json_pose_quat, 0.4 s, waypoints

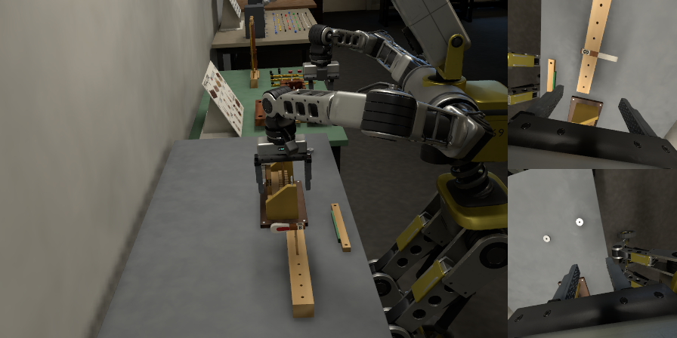R 330 -325 1002, 0 0 -100, -100 -6 0, 48. L 441 202 966, -3 0 -100, 100 6 -3, 100. Base. Camera 404 1253 1522, 9 -90 -43, -100 -7 -6
{"right": {"position": [0.330, -0.325, 1.002], "rotation": [0.000, -0.727, 0.686, -0.001], "gripper": 0.048}, "left": {"position": [0.441, 0.202, 0.966], "rotation": [0.009, -0.685, -0.728, 0.009], "gripper": 0.100}, "base": [0.000, 0.000, 0.000]}

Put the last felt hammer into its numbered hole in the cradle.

{"left": {"position": [0.434, 0.264, 0.927], "rotation": [0.013, -0.685, -0.728, 0.014]}}
